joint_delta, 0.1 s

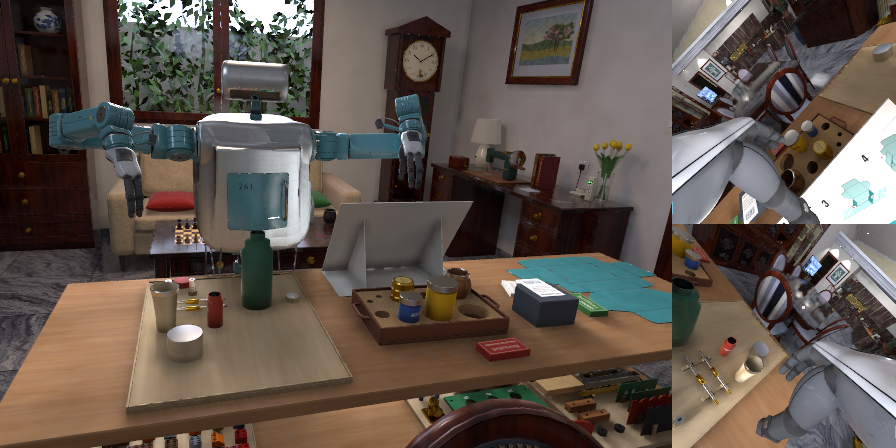R joints 132 81 -108 118 85 -68 28, 468 -359 1093, 0 0 -100, 98 18 0, 67, tips 16 6 124, 24 87 125, 7 88 126. L joints 100 76 -62 113 86 -85 27, 468 361 1151, 0 0 -100, -99 17 0, 96, tips 15 12 123, 23 -106 124, 6 -106 125. Torso joints 295. Base. Camera 1637 -282 1391, -90 33 -28, 33 94 6

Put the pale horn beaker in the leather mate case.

R500499500501500498501501t500499500i500500500m500500500 L500502500501500502500500 B500500430
